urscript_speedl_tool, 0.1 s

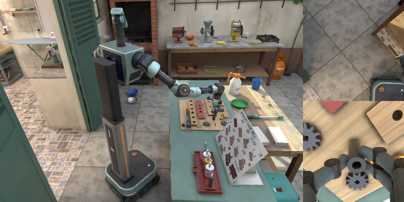R 485 1016 1398, 0 100 0, 63 0 77, 12, tips 0 -14 144, 12 14 145, -12 16 146. L -230 790 2171, 31 90 31, 70 0 -71, 126, tips 0 75 145, 12 -74 147, -12 -74 147. Base. Camera 1100, -2 53 85, 100 4 0

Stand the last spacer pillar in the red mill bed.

speedl(in_tool([0.004, -0.008, -0.150, 0.00, 0.00, -0.09]), a=5) # right
rq_move(255) # right
set_thumb([0.000, 0.000, 0.000]) # right
set_index([0.000, 0.000, 0.000]) # right
set_middle([0.000, 0.000, 0.000]) # right
speedl(in_tool([0.000, 0.000, 0.000, 0.00, 0.00, 0.00]), a=5) # left
rq_move(0) # left
set_thumb([0.000, 0.000, 0.000]) # left
set_index([0.000, 0.000, 0.000]) # left
set_middle([0.000, 0.000, 0.000]) # left
set_base([0.000, 0.000, 0.00])
